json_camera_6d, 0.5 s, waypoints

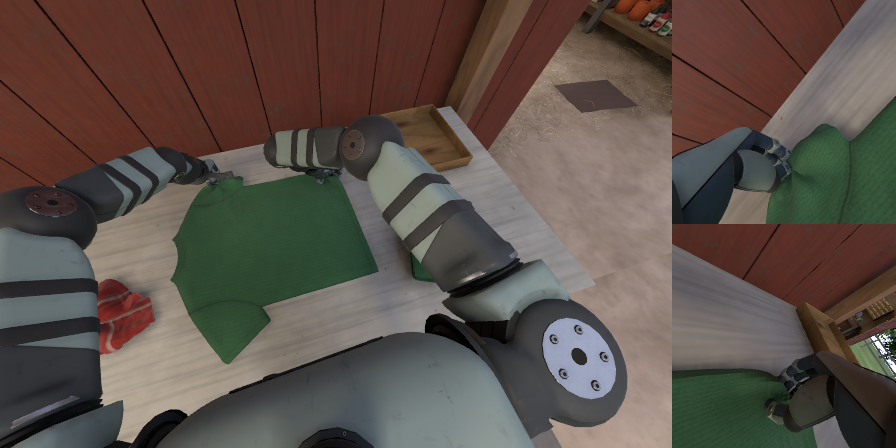R -30 -136 773, 0 50 86, 65 -66 38, 20, tips 14 26 102, 18 57 104, 4 60 104, -10 60 102. L -353 -121 763, 0 49 87, 28 84 -47, 0, tips 12 -47 99, 20 -47 105, 3 -48 105, -10 -42 102. Base. Head -18 60. Camera 1415, 0 -50 -87
{"right": {"position": [-0.030, -0.136, 0.773], "rotation": [-0.762, -0.559, 0.326, 0.647, -0.660, 0.383], "gripper": 0.020, "thumb": [0.014, 0.026, 0.102], "index": [0.018, 0.057, 0.104], "middle": [0.004, 0.060, 0.104], "ring": [-0.010, 0.060, 0.102]}, "left": {"position": [-0.353, -0.121, 0.763], "rotation": [0.959, -0.250, 0.136, 0.285, 0.838, -0.466], "gripper": 0.000, "thumb": [0.012, -0.047, 0.099], "index": [0.020, -0.047, 0.105], "middle": [0.003, -0.048, 0.105], "ring": [-0.010, -0.042, 0.102]}, "base": [0.000, 0.000, 0.000], "head": [-0.314, 1.046]}

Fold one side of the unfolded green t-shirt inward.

{"right": {"position": [-0.034, -0.130, 0.772], "rotation": [-0.762, -0.558, 0.327, 0.647, -0.658, 0.384], "gripper": 0.005, "thumb": [0.014, 0.034, 0.101], "index": [0.018, 0.049, 0.103], "middle": [0.004, 0.052, 0.104], "ring": [-0.010, 0.052, 0.102]}, "left": {"position": [-0.354, -0.120, 0.764], "rotation": [0.959, -0.250, 0.136, 0.285, 0.837, -0.468], "gripper": 0.000, "thumb": [0.016, -0.062, 0.089], "index": [0.016, -0.029, 0.096], "middle": [0.004, -0.038, 0.101], "ring": [-0.010, -0.043, 0.102]}, "base": [0.000, 0.000, 0.000], "head": [-0.317, 1.045]}
